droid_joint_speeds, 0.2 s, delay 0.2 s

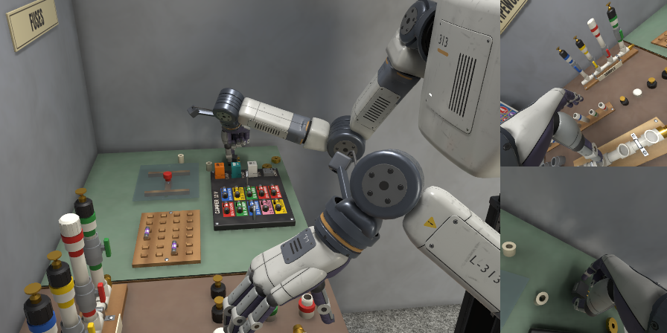R joints 17 19 14 85 -24 -102 78, 472 -537 30, 0 0 -100, -23 -97 0, 23, tips 15 20 125, 15 73 126, 6 44 74, -10 40 66, -21 39 59. L joints 16 53 -11 130 41 -89 37, 471 298 203, 0 1 -100, -100 0 0, 96, tips 15 12 123, 21 -106 124, 4 -106 125, -13 -107 122, -28 -104 102. Torso joints 752. Base. Camera 557 707 629, -10 -88 -46, -99 11 0

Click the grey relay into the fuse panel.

[0.00, 0.00, 0.00, -0.01, 0.00, 0.01, 0.00, 0.84, 0.001, 0.026, 0.000, 0.001, -0.032, 0.000, 0.000, 0.000, 0.000, 0.000, 0.000, 0.000, 0.000, 0.000, 0.000, 0.00, 0.00, 0.00, 0.00, 0.00, 0.00, 0.00, 0.00, 0.000, 0.000, 0.000, 0.000, 0.000, 0.000, 0.000, 0.000, 0.000, 0.000, 0.000, 0.000, 0.000, 0.000, 0.000, 0.000, 0.000, 0.000, 0.00]
